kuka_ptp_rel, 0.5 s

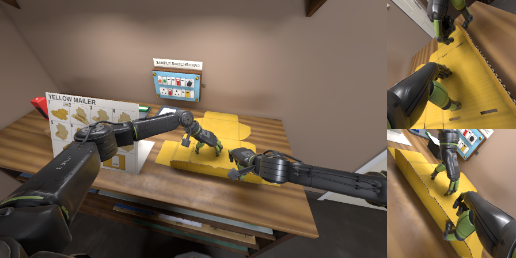R joints 76 43 -100 118 31 -56 70, 458 -77 59, 9 6 -99, 90 43 10, 25, tips 17 18 107, 17 74 108, 6 44 74, -10 40 66, -21 39 59. L joints 70 24 -86 68 102 -51 -50, 542 40 16, 2 0 -100, -14 99 0, 78, tips 11 -2 124, 21 -96 126, 4 -94 124, -12 -97 122, -28 -97 106. Torso joints 454. Base. Head 12 43. Camera 101 15 588, 71 15 -69, 20 -98 0

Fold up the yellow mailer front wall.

R: PTP_REL {A1 -1.70, A2 -3.59, A3 0.35, A4 -11.65, A5 1.72, A6 7.07, A7 -4.62}
R: GRIP(22.9)
L: GRIP(82.3)
